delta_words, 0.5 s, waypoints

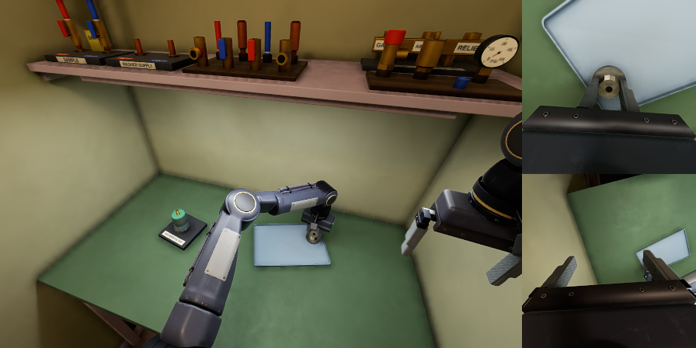R 307 326 195, 0 100 0, -91 0 41, 110. L 210 714 541, 0 100 0, -86 0 51, 32. Base. Camera 741, 0 60 80, 100 0 0

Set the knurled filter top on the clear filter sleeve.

R right 0 tipaway 0 L left 9 up 46 away 1 ccw 3 close 6 B500500500
